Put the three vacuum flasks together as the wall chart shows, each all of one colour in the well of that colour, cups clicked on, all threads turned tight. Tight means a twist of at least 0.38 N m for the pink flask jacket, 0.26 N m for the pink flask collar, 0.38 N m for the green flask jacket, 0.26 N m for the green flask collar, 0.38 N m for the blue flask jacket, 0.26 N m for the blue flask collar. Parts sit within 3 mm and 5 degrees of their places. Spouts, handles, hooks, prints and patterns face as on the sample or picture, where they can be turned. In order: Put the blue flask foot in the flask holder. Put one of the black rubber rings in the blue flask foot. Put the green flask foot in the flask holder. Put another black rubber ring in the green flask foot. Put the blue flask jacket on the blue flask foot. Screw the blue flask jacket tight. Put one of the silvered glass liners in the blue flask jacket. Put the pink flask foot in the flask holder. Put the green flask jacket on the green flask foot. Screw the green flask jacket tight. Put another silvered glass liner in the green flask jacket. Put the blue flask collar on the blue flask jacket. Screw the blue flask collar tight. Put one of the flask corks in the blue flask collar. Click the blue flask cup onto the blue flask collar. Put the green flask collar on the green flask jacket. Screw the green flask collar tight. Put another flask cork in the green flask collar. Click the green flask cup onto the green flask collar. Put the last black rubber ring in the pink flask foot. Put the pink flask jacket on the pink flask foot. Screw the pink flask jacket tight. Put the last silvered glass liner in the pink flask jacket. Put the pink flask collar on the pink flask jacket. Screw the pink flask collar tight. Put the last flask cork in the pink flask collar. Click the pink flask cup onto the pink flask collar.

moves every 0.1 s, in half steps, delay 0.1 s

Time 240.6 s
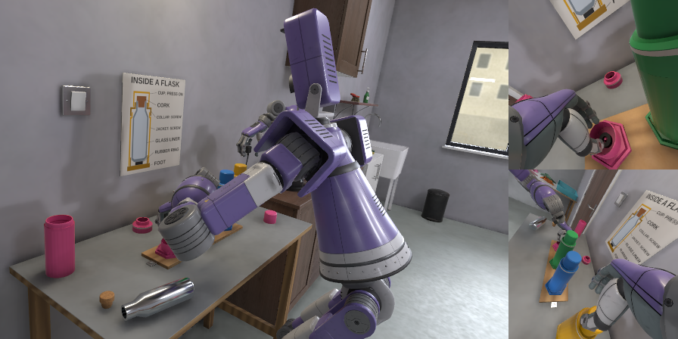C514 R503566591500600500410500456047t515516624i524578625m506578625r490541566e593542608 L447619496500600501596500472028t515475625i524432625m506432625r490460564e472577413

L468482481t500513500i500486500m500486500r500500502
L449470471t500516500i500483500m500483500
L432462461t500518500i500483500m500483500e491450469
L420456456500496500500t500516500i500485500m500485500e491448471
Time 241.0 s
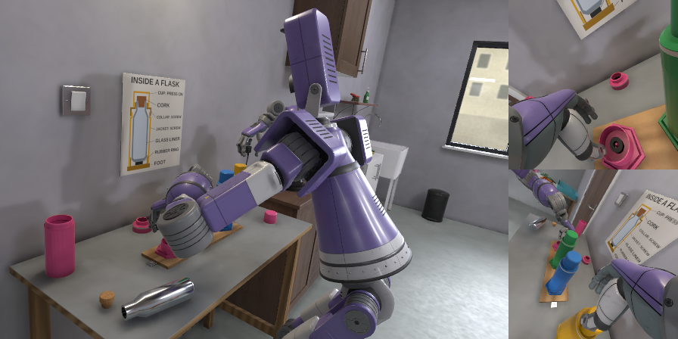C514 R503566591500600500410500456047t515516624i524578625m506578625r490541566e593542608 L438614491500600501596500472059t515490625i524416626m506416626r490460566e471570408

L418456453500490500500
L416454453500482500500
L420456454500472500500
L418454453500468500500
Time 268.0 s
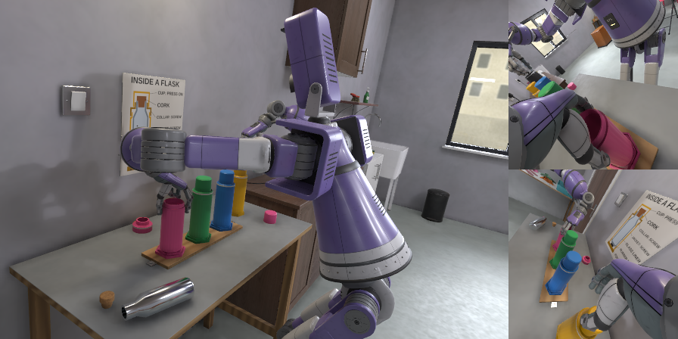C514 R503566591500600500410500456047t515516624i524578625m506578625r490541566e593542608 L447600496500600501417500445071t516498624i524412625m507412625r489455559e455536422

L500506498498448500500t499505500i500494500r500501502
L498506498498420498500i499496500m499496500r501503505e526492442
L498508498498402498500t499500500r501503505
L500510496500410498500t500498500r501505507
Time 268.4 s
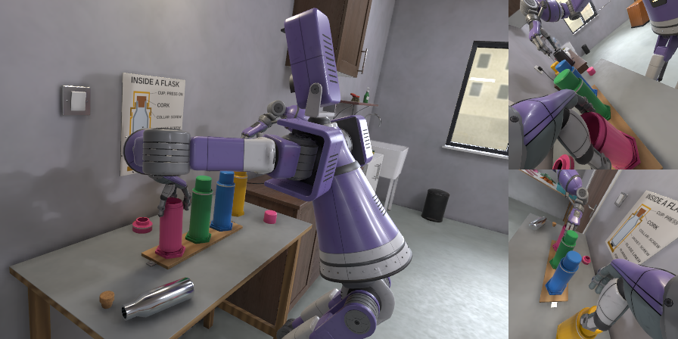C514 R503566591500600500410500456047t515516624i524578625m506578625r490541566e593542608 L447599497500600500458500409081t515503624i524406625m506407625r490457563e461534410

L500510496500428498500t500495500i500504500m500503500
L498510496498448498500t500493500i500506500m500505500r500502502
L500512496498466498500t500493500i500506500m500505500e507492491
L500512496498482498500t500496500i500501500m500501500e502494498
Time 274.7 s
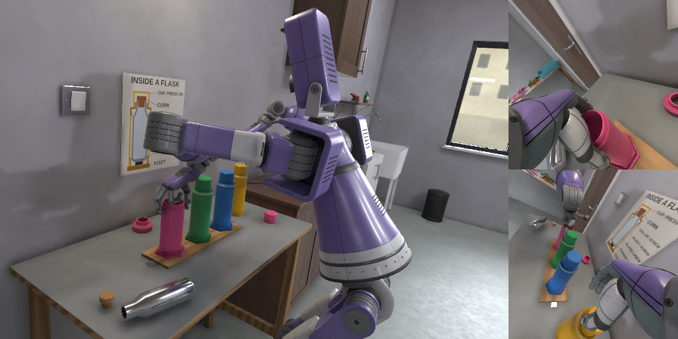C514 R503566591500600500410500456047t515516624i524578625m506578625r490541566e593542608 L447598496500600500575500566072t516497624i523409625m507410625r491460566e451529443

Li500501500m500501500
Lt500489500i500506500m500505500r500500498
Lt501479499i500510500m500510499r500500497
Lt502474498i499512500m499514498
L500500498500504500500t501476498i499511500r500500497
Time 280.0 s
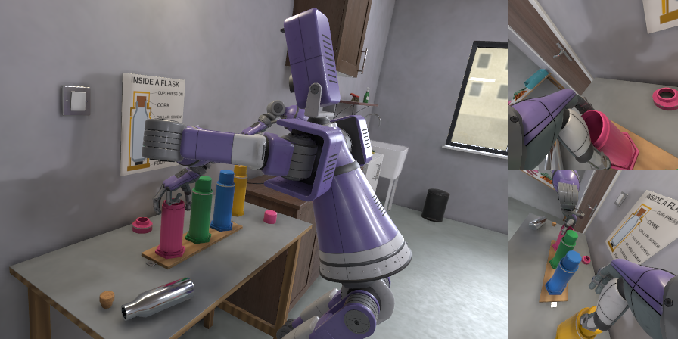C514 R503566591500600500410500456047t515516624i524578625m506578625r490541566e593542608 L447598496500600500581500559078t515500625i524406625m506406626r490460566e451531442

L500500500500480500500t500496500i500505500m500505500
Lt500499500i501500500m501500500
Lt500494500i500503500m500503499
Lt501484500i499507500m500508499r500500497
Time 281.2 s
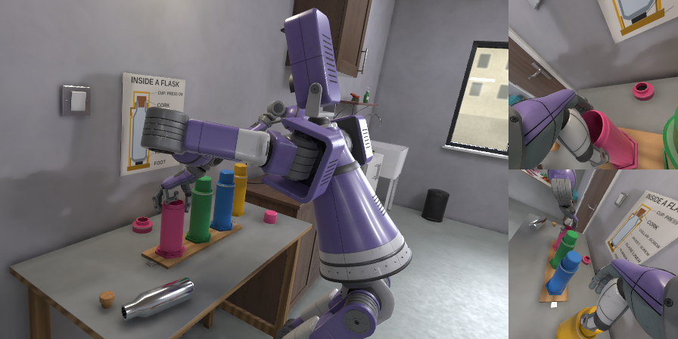C514 R503566591500600500410500456047t515516624i524578625m506578625r490541566e593542608 L447598496501600500600499495065t516493625i524413625m506413625r490459558e455527425

L500500500502608500500e545504392
L500500500502608500500
L500502500500596500500t499472496r500499499
L500502498500584500500
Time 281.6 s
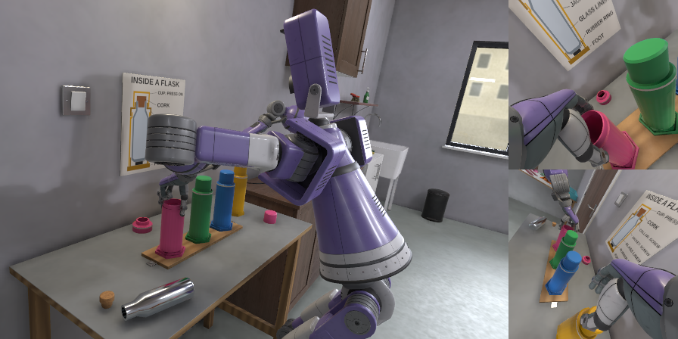C514 R503566590500600500410500456047t515516624i524578625m506578625r490541566e593543608 L447598496500600499568499426065t516493625i524413625m506413625r490458556e464528406

L500502498502576498500
L500502500502574498500
L498502500500568500500
Re498500500 L498500500500568500500e493514509
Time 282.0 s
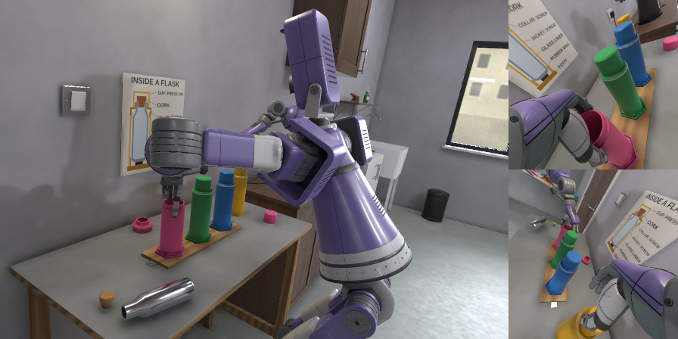C514 R503566590500600500410500456047t515516624i524578625m506578625r490541566e593543608 L447599496501600500520500402065t515493624i524413625m506413625r490457556e466528403

L498500500500572500500e488534515
L500502500500582500500
L502502500502590500500
L500500500502590500500
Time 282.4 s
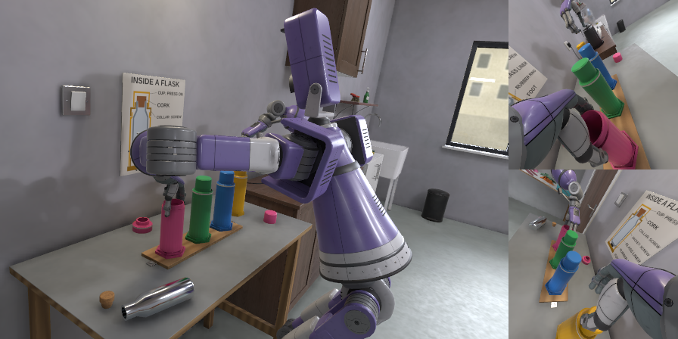C514 R503566590500600500410500456047t515516624i524578625m506578625r490541566e593542608 L447599496500600500462500407065t515493624i524413625m506413625r490457556e461533409

L500500502500580500500t500478498i500510500m500511499
L502500502500554500500t500492500i500504500m500504500
L502498500t500501500i500499500m500499500
Lt500501500m500499500
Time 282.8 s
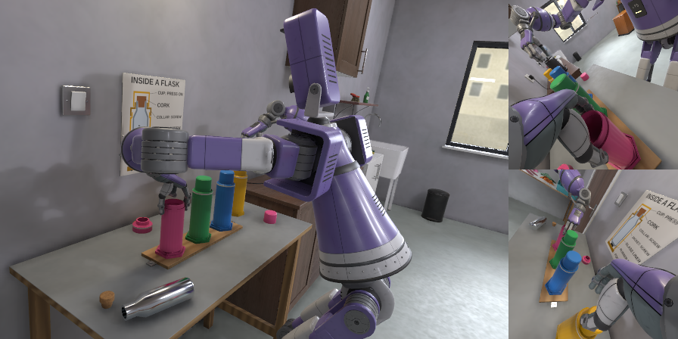C514 R503566591500600500410500456047t515516624i524578625m506578625r490541566e593543608 L447599496500600500430501428067t515495624i524413625m506412626r490457556e457535417

Lt500501500i500498500m500498500
Lt500501500i500497500m500498500
Lt500505500i500495500m500495500r500500501
Lt500506500r500501505
Lt500504500i500497500
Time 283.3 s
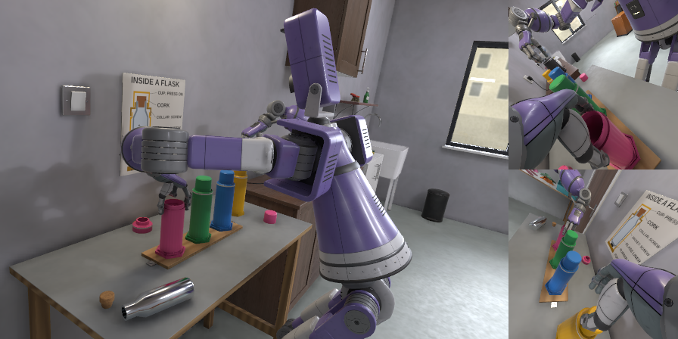C514 R503566591500600500410500456047t515516624i524578625m506578625r490541566e593542608 L447598496500600500430501428075t515498624i524408625m506408626r490457556e457534417

L500500500500494500500t500501500r500501505
L500500500500470500500r500501505
L500500500500442500500r500501505
L500500498500422500500
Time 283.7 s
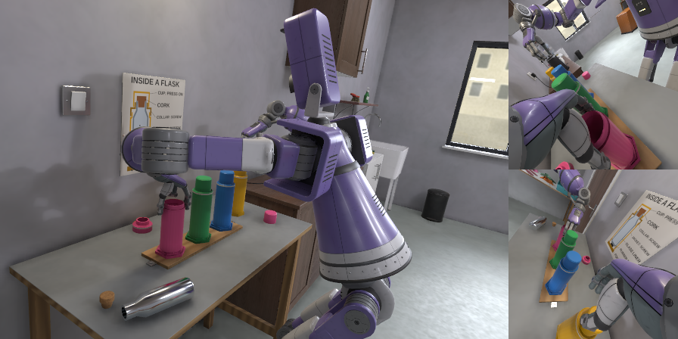C514 R503566591500600500410500456047t515516624i524578625m506578625r490541566e593543608 L447598496500600500442500418080t515501624i524406625m506406626r490459563e460534412

L500502498498414500500
L500500500500412500500e529490457
L500498502500422500500
L502500502500424500500
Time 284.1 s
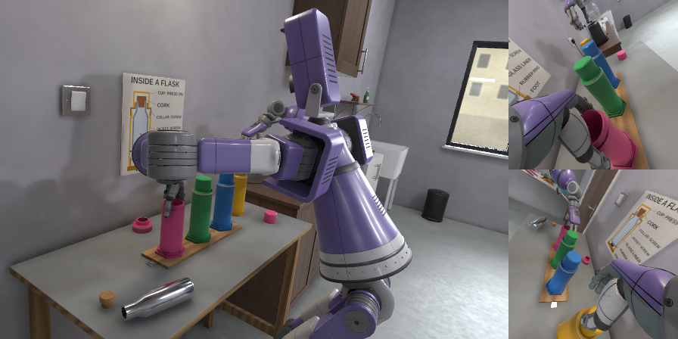C514 R503566590500600500410500456047t515516624i524578625m506578625r490541566e593542608 L447599496500600499501499400080t515501624i524406625m506406626r490460566e465533403

L502502500500424500500
L500500500502424500500
L498498500502422500500
L498500502500412500500
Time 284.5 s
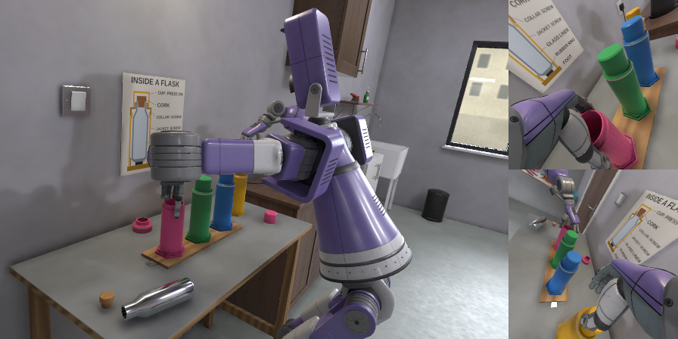C514 R503566590500600500410500456047t515516624i524578625m506578625r490541566e593542608 L447599496501600500553499415080t515501624i524406625m506406626r490460566e466534402

L498500502500402500500e462500560
L498500502500394500500
L498498502498388502500
L498500502498388500500e454502616
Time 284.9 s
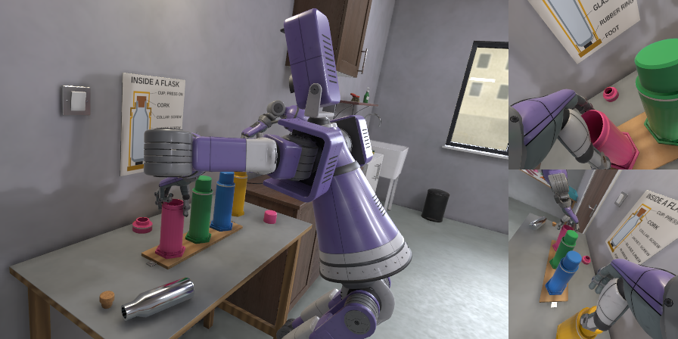C514 R503566590500600500410500456047t515516624i524578625m506578625r490541566e593543608 L447599496501600501596499474080t515501624i524406625m506406625r490460566e457535419

L500500500498388500500
L500500500498402500500e478496596
L502502500496418500500t500499500i500501500m500501500e486474581
L500500500496442500500t500495500i500505500m500505500e494466560
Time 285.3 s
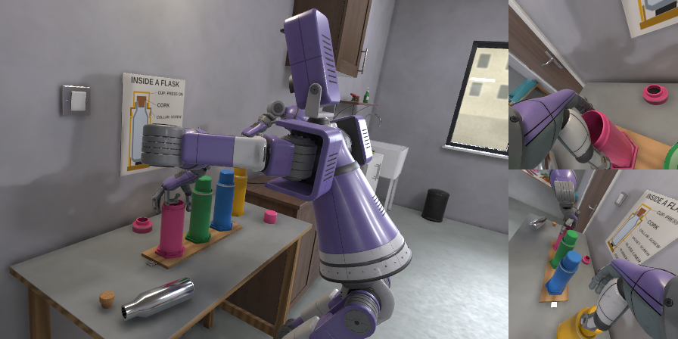C514 R503566591500600500410500456047t515516624i524578625m506578625r490541566e593542608 L447598496500600501588499548080t515501624i524406625m506406626r490460566e451533439

L500500500498462500500e498472538
L500500500500478500500t500495500i500505500m500505500
Lt500499500i500501500m501500500
Lt500492500i500504500m500504499r500500499
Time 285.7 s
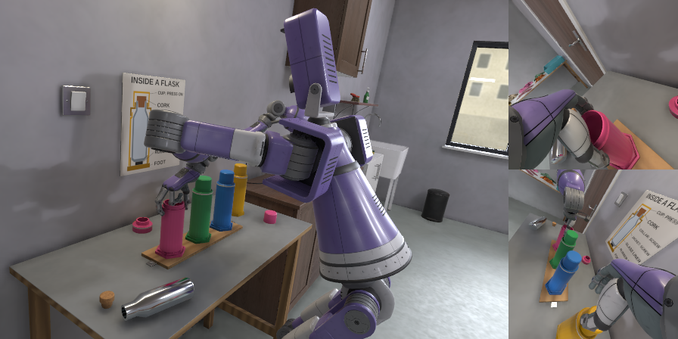C514 R503566591500600500410500456047t515516624i524578625m506578625r490541566e593543608 L447599496500600500572500569070t515496624i524411625m506411626r490460566e451530444

Lt501482500i499509500m500509499r500500497
Lt501473498i499513500m500513498
Lr500500497
L500500500500522500500t501473497i499514499m500514498r500500497e501490486
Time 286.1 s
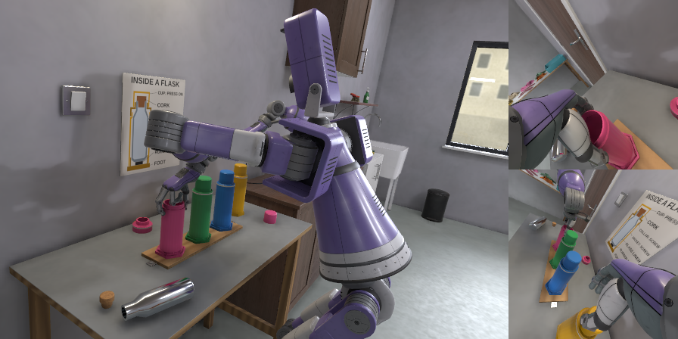C514 R503566591500600500410500456047t515516624i524578625m506578625r490541566e593543608 L447599496500600500572500569065t515493625i524413625m506413625r490460563e451530444

L500500500500552500500
L500500500500548500500r500500497
L500500498500522500500r500499497
hold
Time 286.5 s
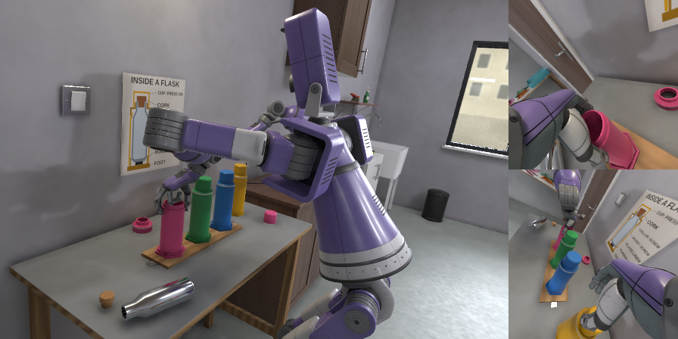C514 R503566590500600500410500456047t515516624i524578625m506578625r490541566e593542608 L447599496500600500588499547065t516493625i524414625m506413625r490459560e452528439

hold
Lm500513498r500499498
hold
hold
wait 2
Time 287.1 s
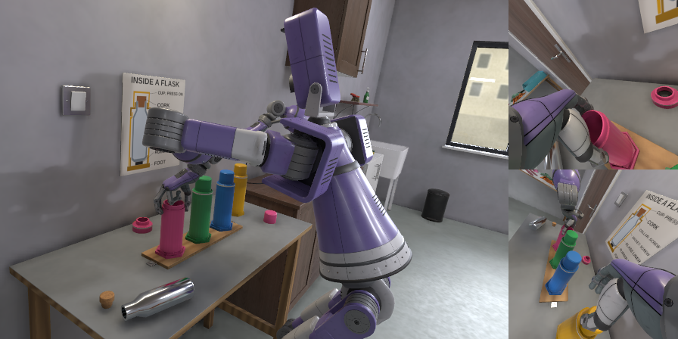C514 R503566591500600500410500456047t515516624i524578625m506578625r490541566e593542608 L447599496501600500589499546065t515493625i524414625m506413625r490458556e452528439

L498500500500528500500
L498500500500554500500e508488457
L500500498500566500500
L500500498500562500500
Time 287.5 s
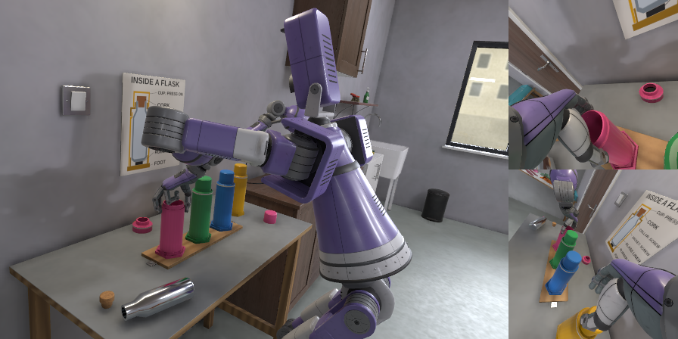C514 R503566590500600500410500456047t515516624i524578625m506578625r490541566e593543608 L447599496501600500599499516065t516493625i524414625m506413625r490458556e453527431

L500500500500538502500
hold
L500500500502502500500
hold
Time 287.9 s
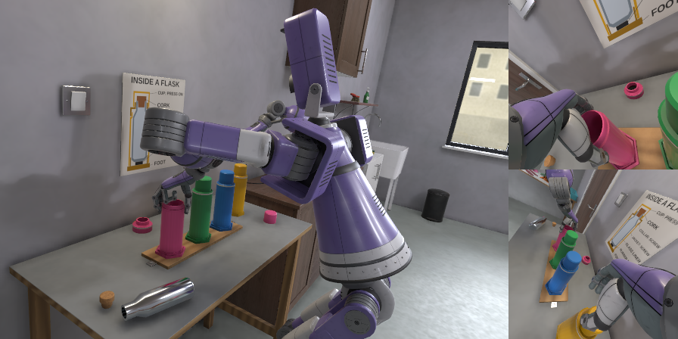C514 R503566591500600500410500456047t515516624i524578625m506578625r490541566e593543608 L447599496500600500600500499065t516493625i524414625m506413625r490458556e454527426

Lt499473496r500499499
L498500500500506500500
L498500500500530500500
L500500500500550500500e519500452
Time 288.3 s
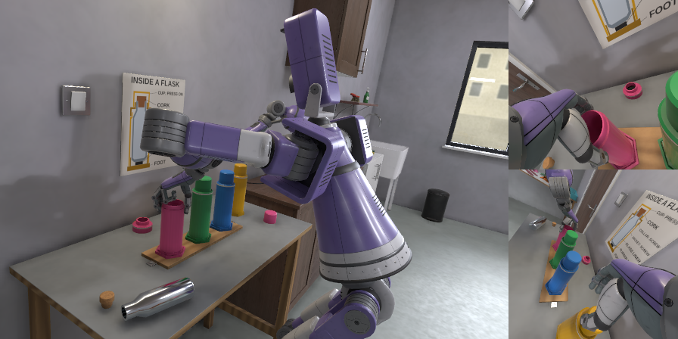C514 R503566591500600500410500456047t515516624i524578625m506578625r490541566e593543608 L447599496501600500600499490065t515493624i524414625m506413625r490457555e455527423

L500498498500538502500
hold
L500500502500504500500
hold
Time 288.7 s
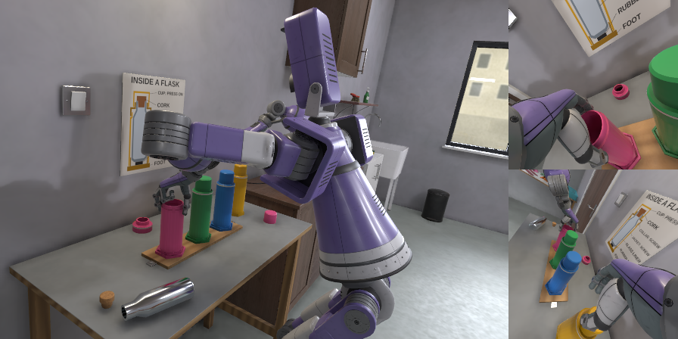C514 R503566591500600500410500456047t515516624i524578625m506578625r490541566e593542608 L447599496500600500596500473065t515493624i524414625m506413625r490457555e457527418

hold
L500500498500532500500
L500500500500564500500
L500500498502576500500
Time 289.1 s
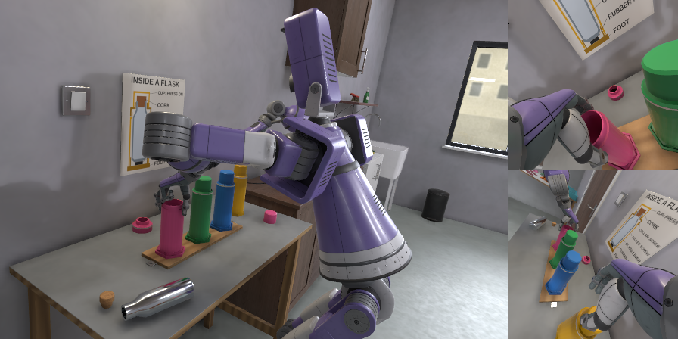C514 R503566591500600500410500456047t515516624i524578625m506578625r490541566e593542608 L447599496500600500588499452065t515493624i524414625m506413625r490457555e460528412

L500500498502572500500
L500500500502548500500
hold
L498498500500504500500
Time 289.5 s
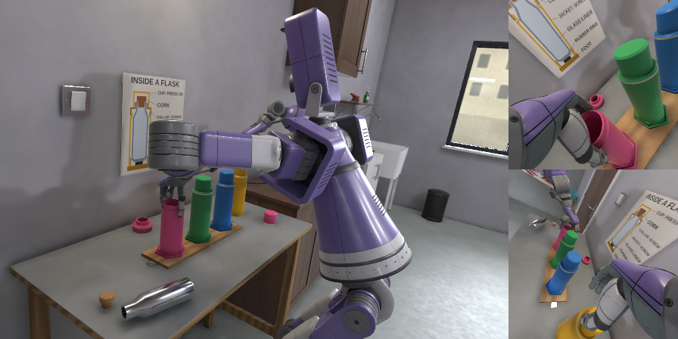C514 R503566591500600500410500456047t515516624i524578625m506578625r490541566e593542608 L447599496500600500566500425065t515493624i524414625m506413625r490457555e464529405

hold
hold
L502500500500524500500
L502500500500550500500
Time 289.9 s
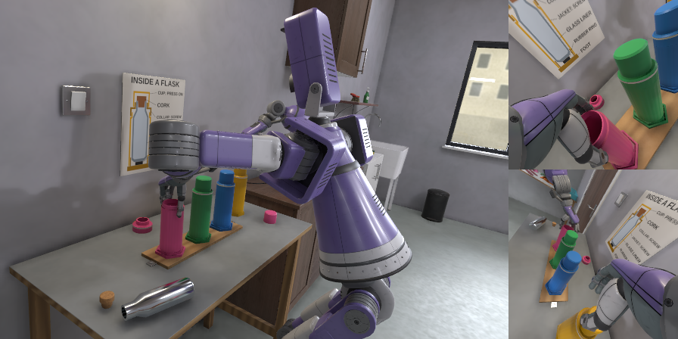C514 R503566591500600500410500456047t515516624i524578625m506578625r490541566e593542608 L447599496500600500560500420065t515493624i524414625m506413625r490457555e465529404

L500500500500558500500e509510487
L498500500500556500500
L500498500502536500500
hold
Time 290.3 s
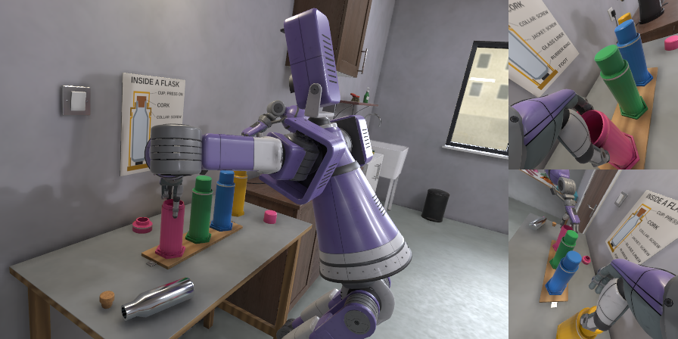C514 R503566591500600500410500456047t515516624i524578625m506578625r490541566e593542608 L446599496501600501528500404065t518493624i523413625m506414625r490457555e466531402

hold
Lt494473497
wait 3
L504498502t493473496m501512498
hold
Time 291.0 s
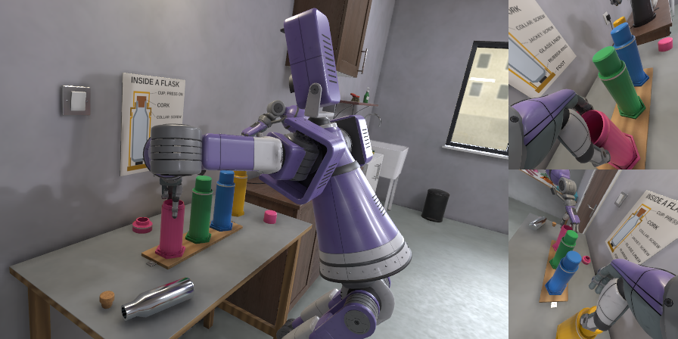C514 R503566591500600500410500456047t515516624i524578625m506578625r490541566e593542608 L447599496500600501528500404065t518493624i523413625m505414625r490457555e466531402

hold
Lt493473496
hold
L500498500500508500500
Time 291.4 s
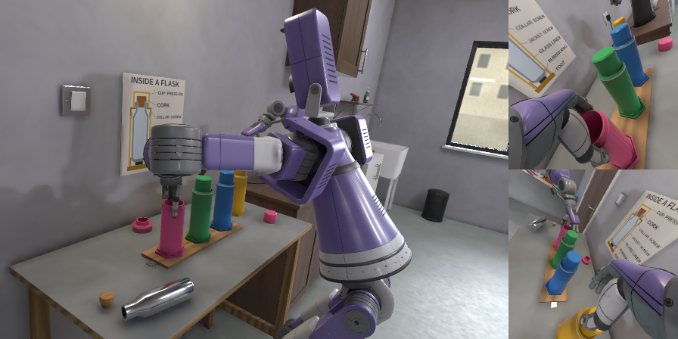C514 R503566590500600500410500456047t515516624i524578625m506578625r490541566e593542608 L447599496500600501528500404065t517493624i523413625m506414625r490457555e466531402

L500498500500518500500
L500498500500518500500
L500498500500512500500t492473496m502512498
hold
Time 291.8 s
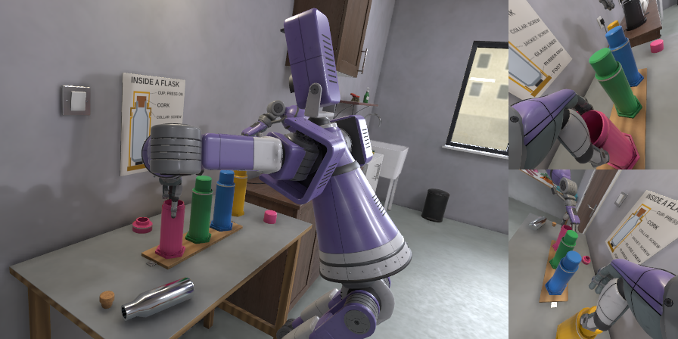C514 R503566591500600500410500456047t515516624i524578625m506578625r490541566e593542608 L447599496501600500520500402065t516493624i523413625m506414625r490457555e466530402

hold
L502498500500514500500
L502498500500522500500
L502498502500518500500
